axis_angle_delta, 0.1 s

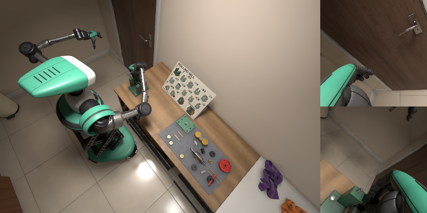R 471 94 143, 5 -2 -100, -6 100 -2, 10, tips 16 34 124, 21 60 126, 4 59 126, -12 88 124, -27 91 107. L 384 485 258, 18 11 -98, -85 -48 -21, 96, tips 15 12 123, 21 -106 124, 4 -106 125, -13 -107 122, -28 -104 102. Base. Camera 42 -647 1187, 35 31 -88, 76 -64 7

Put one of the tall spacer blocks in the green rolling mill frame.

right position: 0.0 -0.1 -1.7; rotation: 1.00 -0.04 0.00 1.0; gripper: 0.0; thumb: 0.0 1.3 -0.4; index: 0.0 -0.8 -0.2; middle: 0.0 -0.6 -0.3; little: 0.1 0.0 0.0
left position: 0.0 0.0 0.0
